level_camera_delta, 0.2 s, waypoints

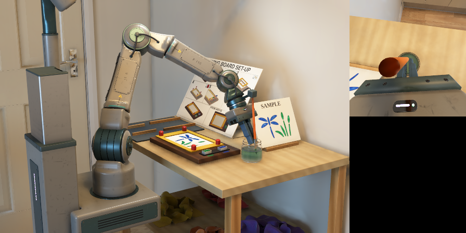R 262 558 1785, 36 87 -35, -70 0 -72, 6. Base. Camera 631, 0 25 97, 100 1 0

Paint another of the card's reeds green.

R499505499500500500494 B500500500
